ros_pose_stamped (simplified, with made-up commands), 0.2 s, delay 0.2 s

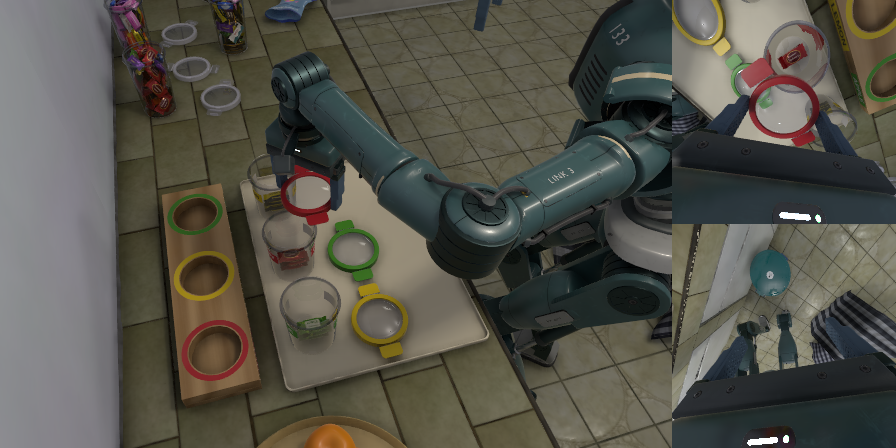R 371 -190 194, 0 0 -100, 0 -100 0, 110. L 469 398 145, -1 0 -100, 100 -2 -1, 92. Base. Camera 146 897 772, 31 -56 -77, -88 -48 0
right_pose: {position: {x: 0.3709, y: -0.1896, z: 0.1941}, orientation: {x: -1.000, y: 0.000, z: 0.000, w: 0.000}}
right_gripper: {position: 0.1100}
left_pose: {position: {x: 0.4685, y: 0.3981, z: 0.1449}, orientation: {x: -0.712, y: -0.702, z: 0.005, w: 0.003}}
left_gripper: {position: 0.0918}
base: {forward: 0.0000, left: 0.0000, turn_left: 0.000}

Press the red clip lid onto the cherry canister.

right_pose: {position: {x: 0.3709, y: -0.1897, z: 0.1936}, orientation: {x: -1.000, y: 0.000, z: 0.000, w: 0.000}}
left_pose: {position: {x: 0.4712, y: 0.4562, z: 0.1447}, orientation: {x: -0.712, y: -0.702, z: 0.003, w: 0.005}}
left_gripper: {position: 0.0818}
base: {forward: 0.0000, left: -0.0001, turn_left: 0.000}
